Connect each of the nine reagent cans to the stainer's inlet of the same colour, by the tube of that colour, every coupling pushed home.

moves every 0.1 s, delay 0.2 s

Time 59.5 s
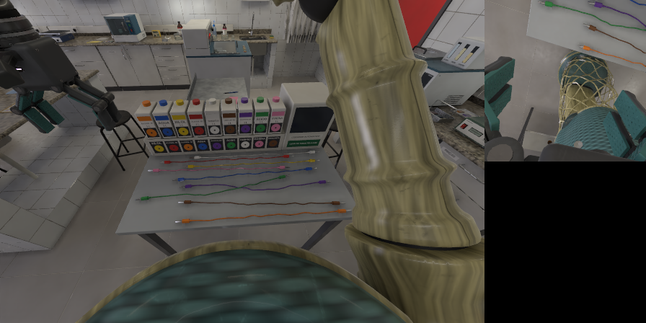C548 R415552321500600500600500508112e534498341

hold
R500498500
R500492500e500492500
R500484499e500483500
R500477499e500478500
R500474499e500477499
R500475500e500478499
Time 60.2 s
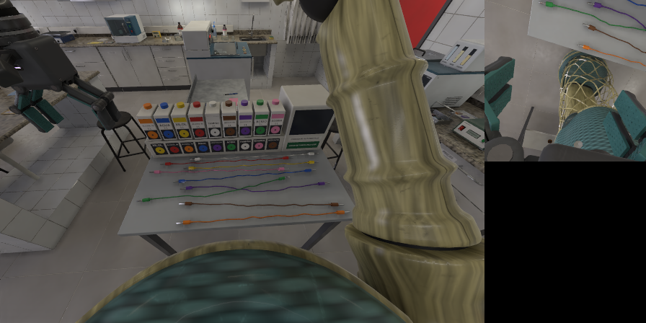C548 R415551321500600500600500508112e534499341

R500479500e500479500
R500479500e500479500
R500479500e500479500
R500479500e500479500
R500481500e500480500
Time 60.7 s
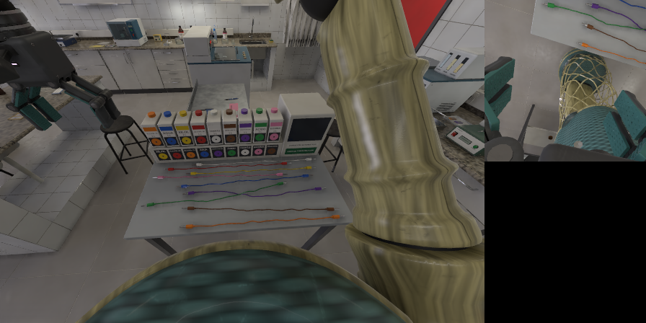C548 R415550321500600500600500508112e534497340

R500486500e500482501
R500493500e500489502
hold
hold
hold
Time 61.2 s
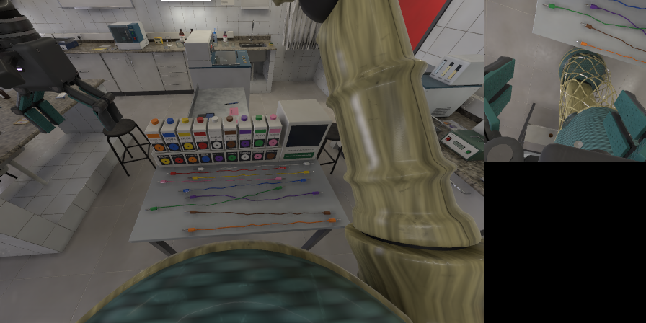C548 R415552321501600500600500508112e534498341

hold
hold
R499500500
R498500500500501501500
R496500499501501502500
R494501499502502503500
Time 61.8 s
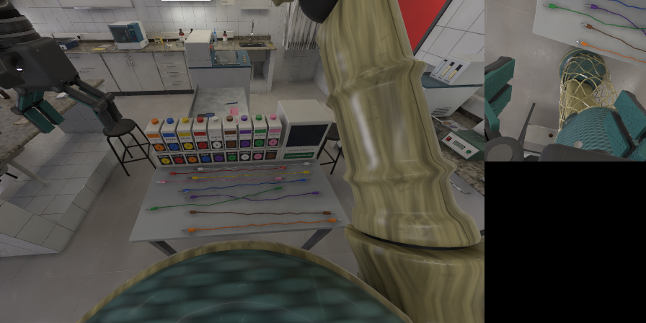C548 R415552321500600500600500507112e534498341

R492501499502503504500
R490501499502503505500
R488502499502504506500
R486502499502505507500e498502501
R483501498503505508500e497502501
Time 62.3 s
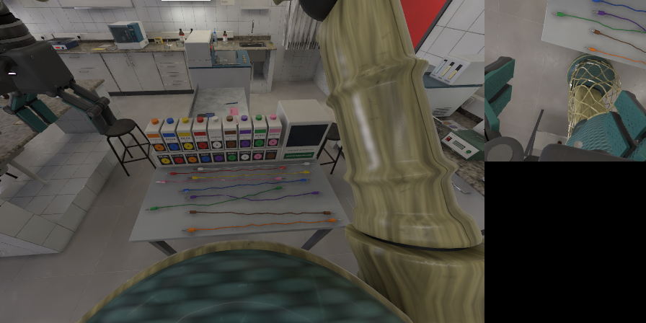C548 R409553321491599504600509500112e533497340

R481500497503506510500e498500500
R480500496502506511500e499499499
R479499495502506512500e498500499
R477498494502506513500
R475497493501506514500
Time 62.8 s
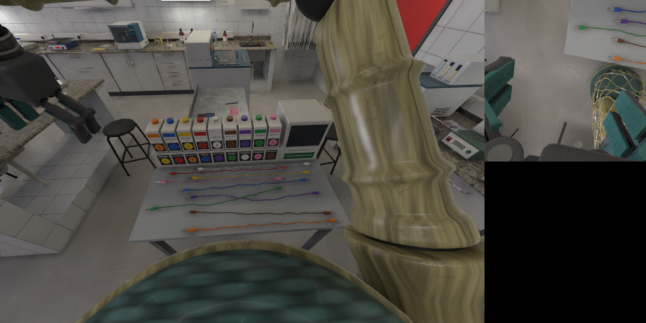C548 R399553319474596510596526491112e532497340

R473495491500505516500
R473494488500505517500
R473492485498504517500
R472490481497503518500
R472489479495502519500
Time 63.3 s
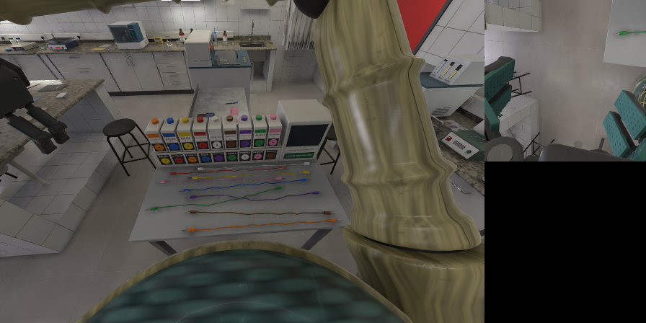C548 R383550312447583513581555481112e530496339

R475492486494503519500
R479499498492504518500
R482502504490504518500
R483503503489503517500
R485503498488501516500e503514511
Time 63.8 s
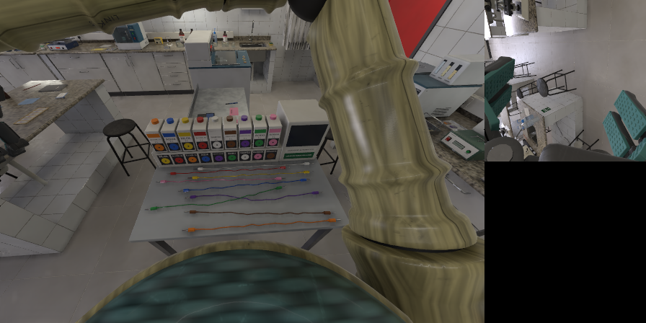C548 R371548308423563508557575466112e529499340

R488505493486498516500e504513510
R492506490485496515500e505514511
R497510494484496512500e506516512
R500514498485495510500e506518513
R502516496488493508500e506516511
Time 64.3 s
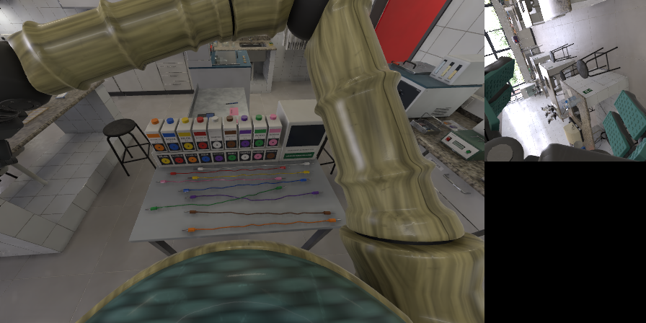C548 R366552305409541490539575447112e531506346

R504515492491492506500e504512508
R507516489493490504500e503511507
R510520486493489503500e503509506
R514524485493488501500e503508505
R520532480493485497500e503510506
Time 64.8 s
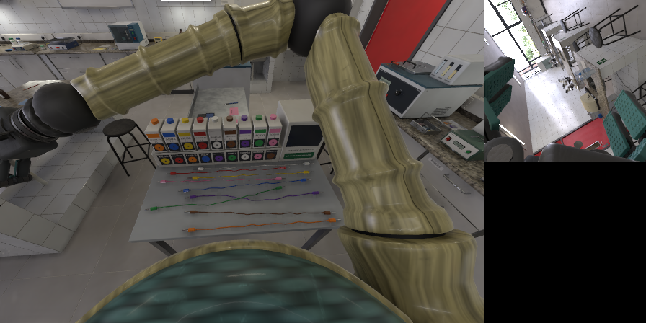C548 R369560300409530470542570442112e533513351

R522533481493485495500
R527539481494484492500e503509505
R526538483498485492500e502507504
R522531487505487493500e498499499
R519528489509488494500e495494496
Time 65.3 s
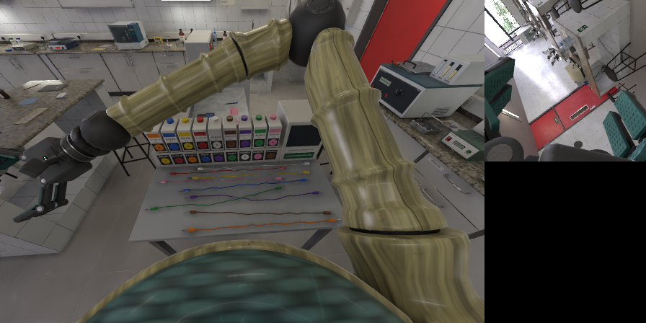C548 R381578291423534446562560449112e535519354

R519529491511488494500e496493496
R520530495512488493500e496494496
R521531499512489492500e496494496
R521532502512491491500e496493496
R521532504513491491500e495493496
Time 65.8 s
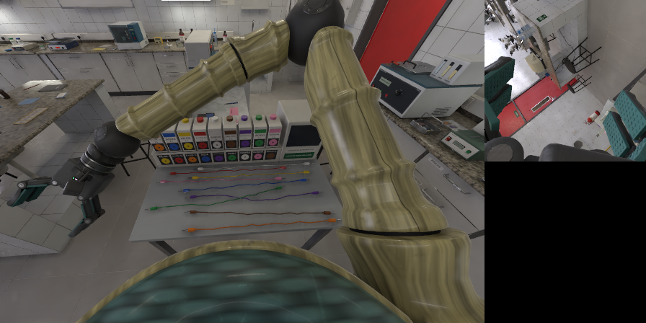C548 R393594287441553439577559477112e533517353

R522532507513492491500e496494496
R522531511513493491500e496494496
R521530515514493491500e496494496
R520528517515494491500e495494496
R520527519515496491500e496494496
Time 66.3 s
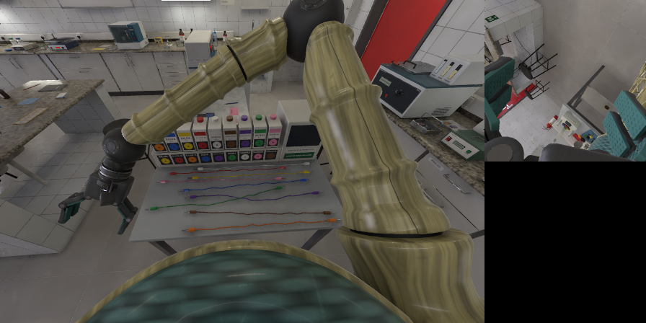C548 R404612293460575448588548502112e532515352

R519524522515496491500e496494496
R518522524515497492500e496495496
R516520525515498493500e496494496
R515517526515498493500e496494496
R513515527515498494500e496495496
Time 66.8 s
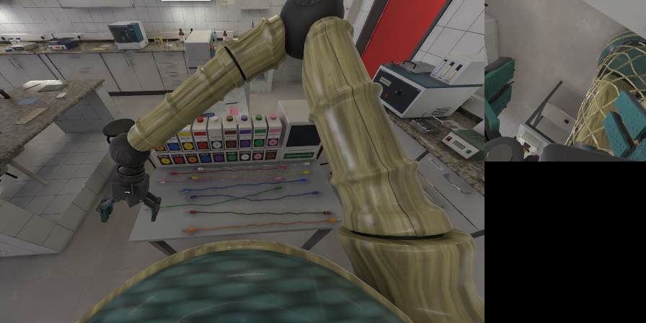C548 R416627307477593472593530521112e530514350

R512513527515499495500e496495496
R511510526515500495500e496495497
R509508526514500496500e496496497
R508507525513500497500e497496497
R507505524513500497500e497496497
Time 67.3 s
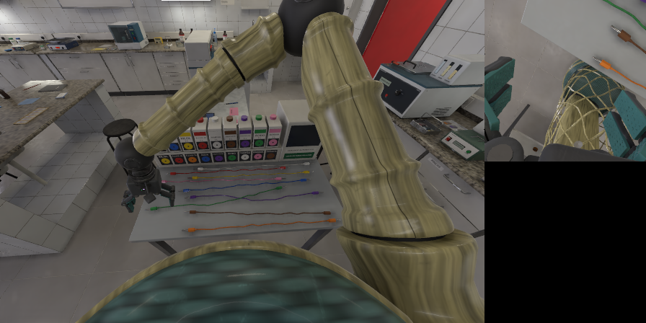C548 R421632320485599495595516528112e529512350

R506503523512500498500e496496496
R505502521511500498500e497496497
R504500520511501499500e498497498
R503500518510501499500e498497498
R503499517509500499500e497498498
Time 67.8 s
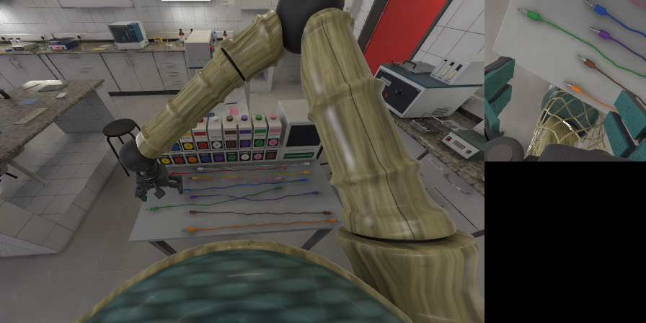C548 R425634334488598519595506530112e528511348

R502499515508500500500e498498498
R501499513507500500500e498498498
R501499511506500500500e498499499
R501498509505501500500e499499499
R501498507504501500500e499499499
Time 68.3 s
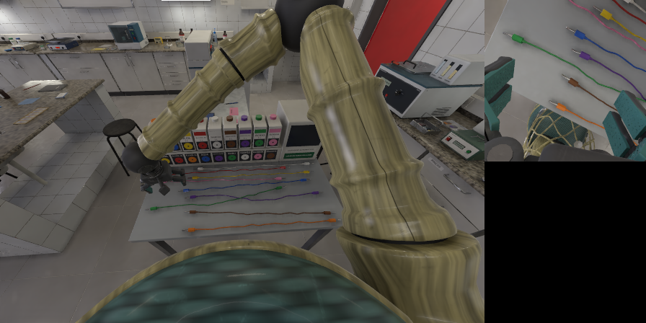C548 R426634342489594531595501530112e528510348

R501499505503500500500e499499499
R500499504503500500500e499499499
hold
hold
R499500501500499500460
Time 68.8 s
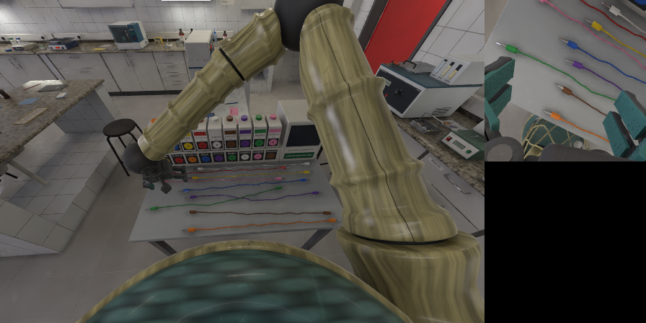C548 R426633344489593536596500530112e527509347

R496504505499495500460
R492509510497491499460
R488514515496487498465
R484516519496484498500
R483517519496483498500e502528515
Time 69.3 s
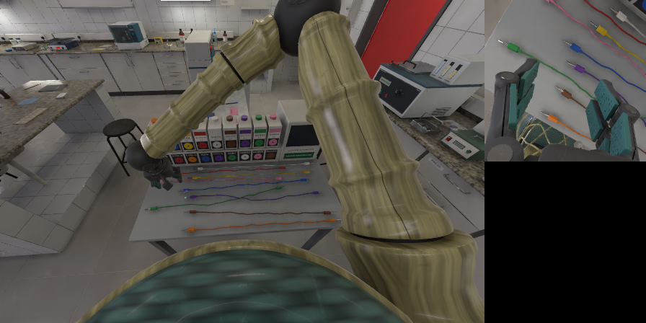C548 R421637349486594530590500545052e528514350

R484517519496482498500e503531516
R484517520496482498500e500530514
R484517520497482497500e497530512
R484517519497482497500
R484517519497483497500
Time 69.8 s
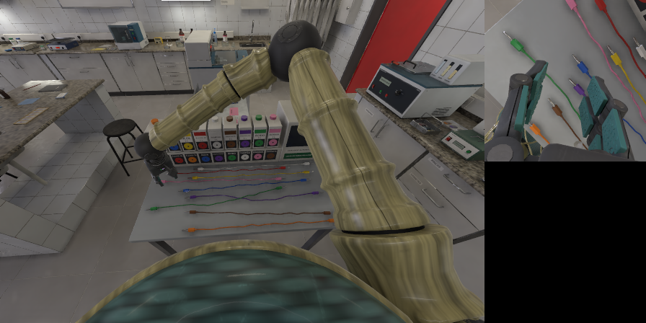C548 R413647359483597518572500570052e527531358

R484517520498483497500
R484517519498482497500e489531506
R484517519498482496500e487533505
R484517519498483496500e485532503
R484517519499483496500e482530501
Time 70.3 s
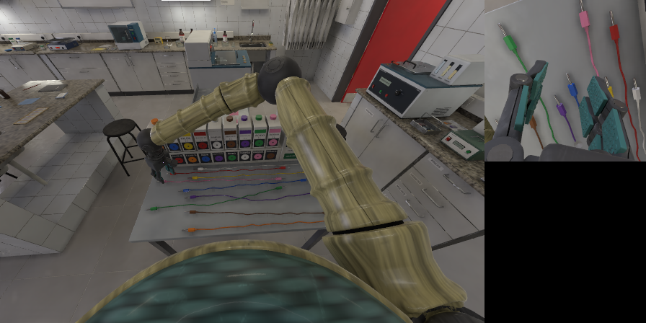C548 R404656370486599507544500590052e522548362

R484518518499482496500e480529499
R485518519499482496500e477527497
R485520518500482495500e475528495
R486521517501483495500
R488523514501484496500
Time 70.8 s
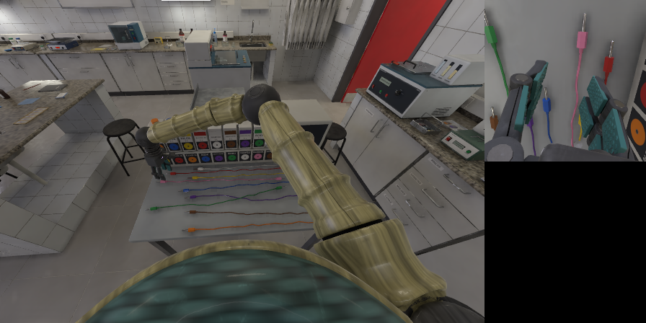C548 R396666380493600500512501599052e510565361

R492522510501490498500
R496520506501496499500
R499512502
hold
hold
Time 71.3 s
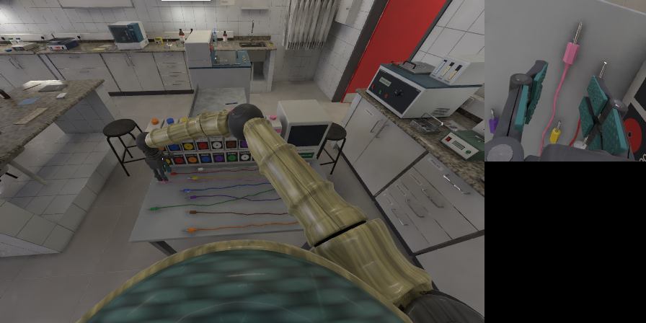C548 R392677385498600500496500600052e502575358

R500500500
hold
R500504500500500500478e501506501
R499511499
R499517499
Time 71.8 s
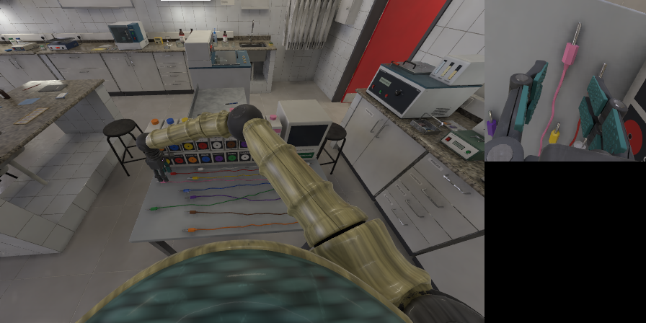C548 R392678385498600500496500600038e502575358

R499519499
R500519499
R500519500
R500516500e500512498
R500510500e501509499
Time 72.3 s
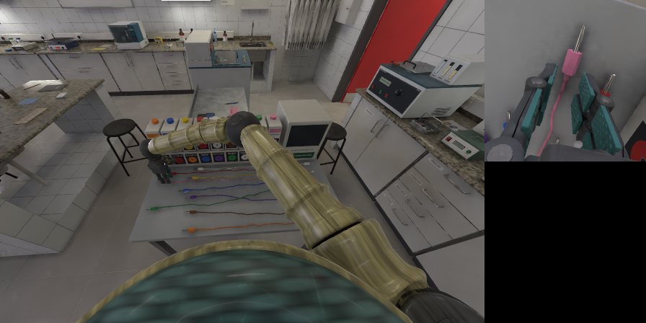C548 R391688385498600500496500600030e499582357

R500505500
hold
hold
R500500500500500501470
hold
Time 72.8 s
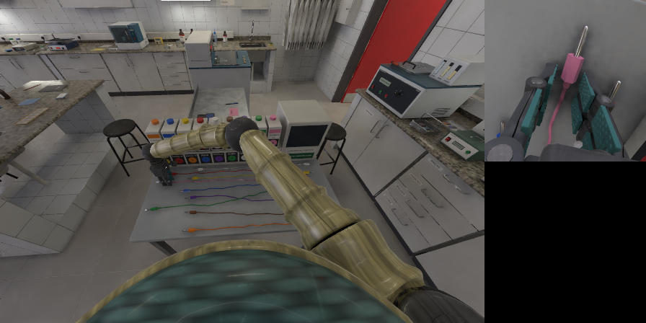C548 R391692385498600500496500600030e499585356

hold
hold
hold
hold
R500491500
R500479500500501500500
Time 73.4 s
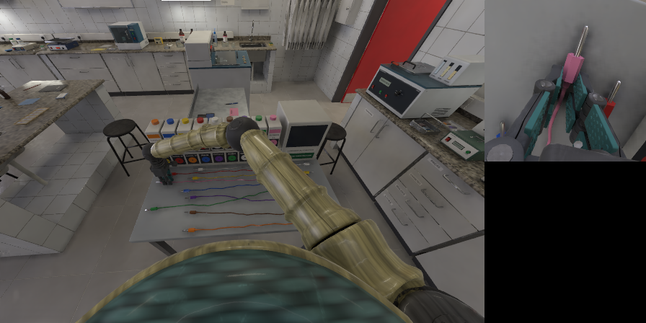C548 R391692385497600500496500600016e500585357

R500463500500505500500e505476504
R503454499500510500500e510470505
R518457500499513500500e523467509
R534467502499515500500e535467512
R546481503499516500500e544472513
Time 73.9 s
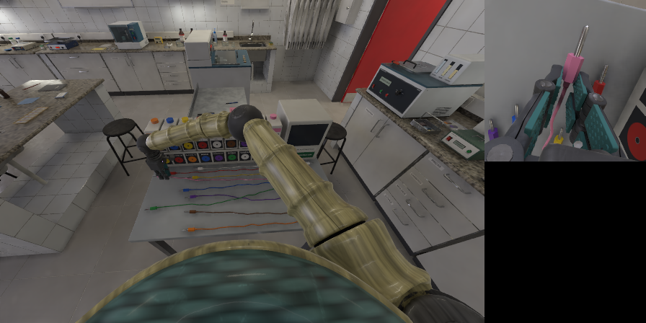C548 R394671385497600501509500600016e506569360

R552492502499516500500e547477512
R554498502499516500500e547481510
R554500502500516499500e546485508
R555501502499515499500e546486506
R554500503499515500500e545485504
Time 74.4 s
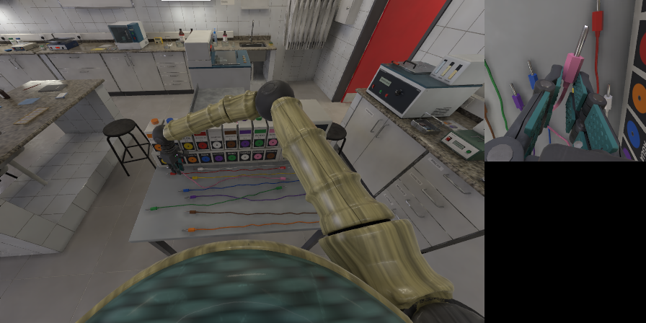C548 R418666386496600502536500593016e531557365

R554501502499516500500e545486502
R554501502500516499500e544487500
R554500502500516499500e543486498
R553500502500515500500e544486496
R553500502500515500500e542488495
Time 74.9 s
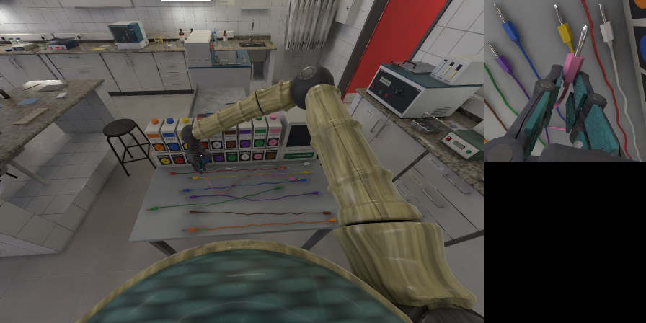C548 R451667388497600503564500577016e556549366

R553501502499516500500e543489493
R553500503499516499500e541490492
R553500502500515499500e543490490
R553500502500515500500e541491489
R552500502500515500500e541491487
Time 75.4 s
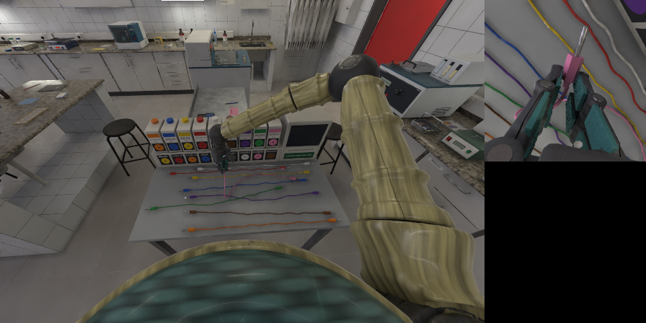C548 R478667389497600503582500557016e580543362

R553500502500516499500e541494486
R552500503500516499500e540495485
R552502505500515500500e539497484
R550507508500515500500e535501485
R542515517500516499500e523508492
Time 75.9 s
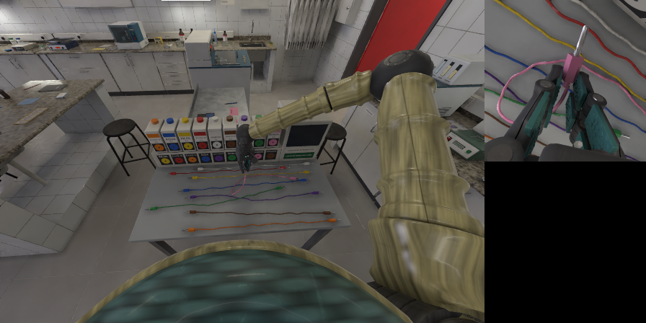C548 R510668391498600505596501527016e603540354

R532523525500515499500e512515499
R517523524500509499500
R505518518
R499508510
hold
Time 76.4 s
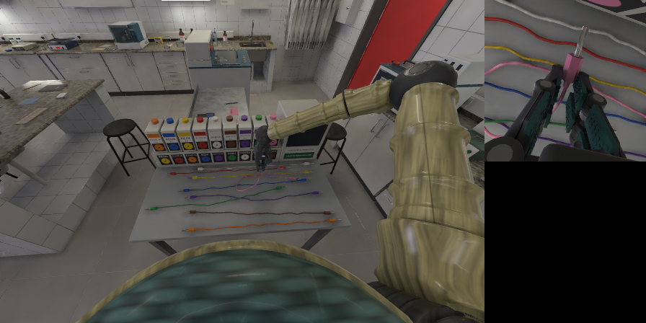C548 R524677401500600504600500507016e608546353

hold
R499500499
hold
hold
hold
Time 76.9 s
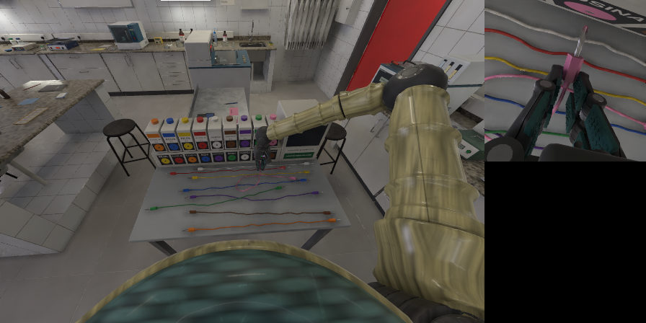C548 R524678402500600505600500508016e607547354

R499499500
hold
R499500500
hold
hold
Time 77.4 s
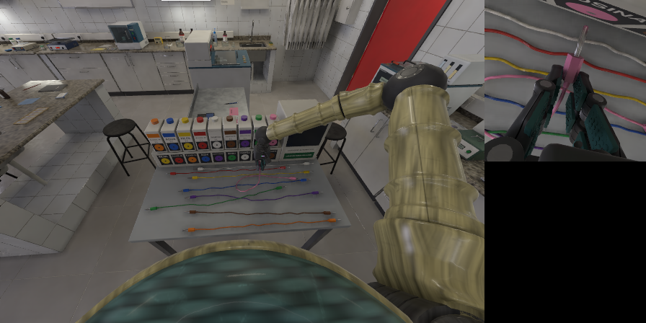C548 R524678402500600505600500508016e607547354

hold
hold
R500499504
R500499508
R499499511
R498500512
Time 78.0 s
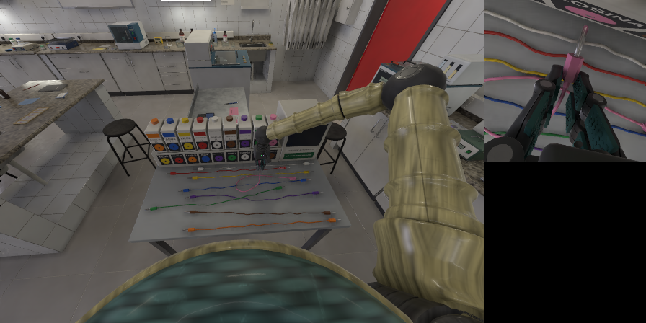C548 R524678404500600505600500508016e607547354

R498500511501500501500e499506502
R499500510502500501500
R500500507506500501500
R500500506510500501500
R500501506512500500500
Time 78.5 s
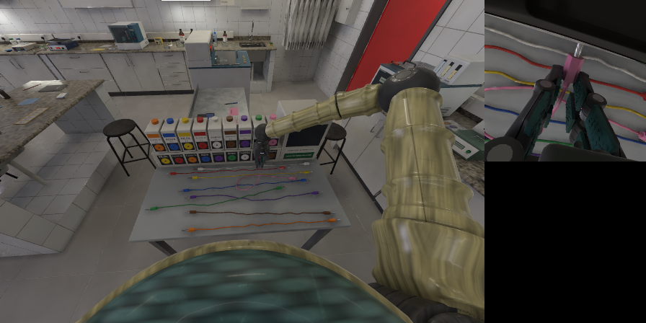C548 R523679409499600509600501507016e606548355

R500500508511500500500
R499498513
R499497519504500500500e499502501
R499498522
R499498525
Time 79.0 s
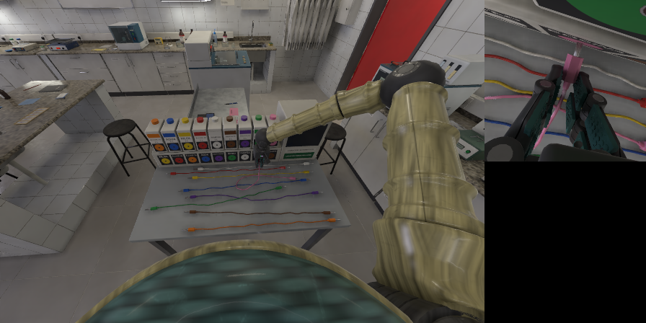C548 R523679411499598519600500507016e605546355

R499499522
R499499515
hold
hold
R500498508
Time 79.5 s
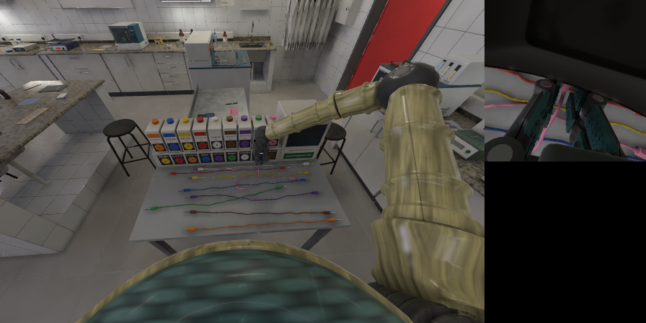C548 R523679414499598519600500507016e604547356

R500498503
R500498501
R500498500502500501516
R499498499
hold
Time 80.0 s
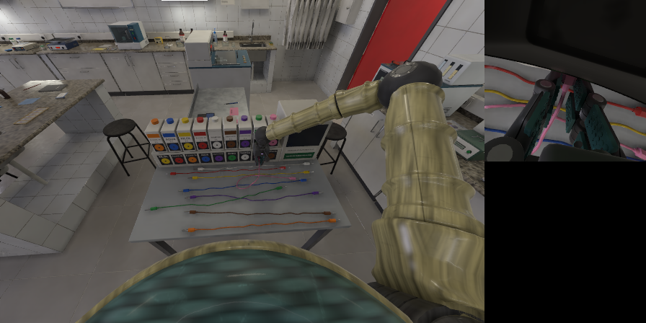C548 R523679413498598520600500507020e605546355

hold
R500498499
R501489494e507494495
R501478487e510486491
R501474477500496500500e513481488
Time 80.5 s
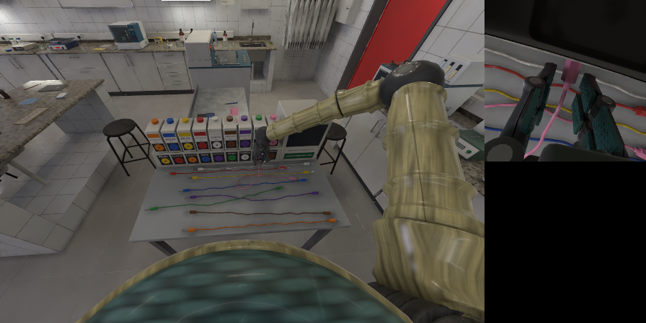C548 R523676412498598521600501507032e606544354

R499476468499491499520e515482487
R492483466498487499500
R482490469498484500500
R473496474497482500500
R468498478497482499500e483499508
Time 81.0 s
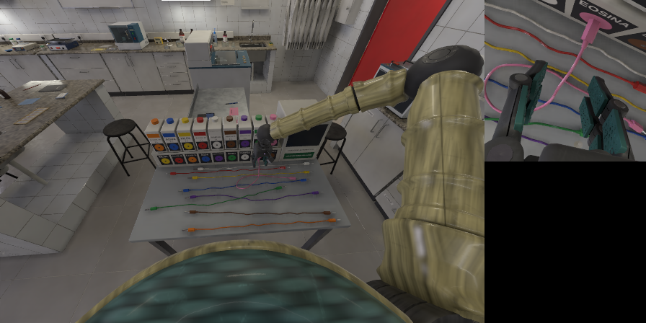C548 R520666397495598519597500525052e611535349

R465500481498483499500e478503511
R464501483498483499500e476503512
R464502485498483499500e474503512
R464502485498483499500e473502511
R463501485498483499500e473504511
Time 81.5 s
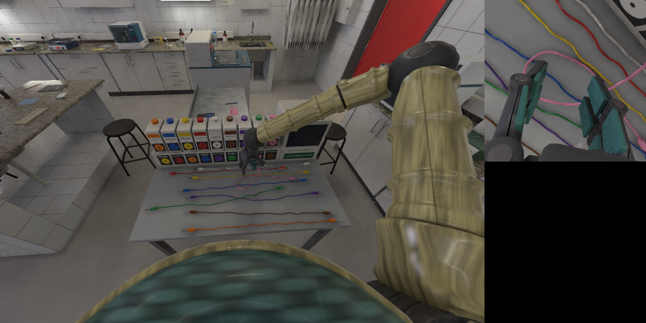C548 R499666385491599512581500559052e599536354

R464501485498483499500e472505511
R464502485498483499500e471505510
R464502485499483499500e470505509
R464501485499483498500e470506509
R464501485499483498500e469507509
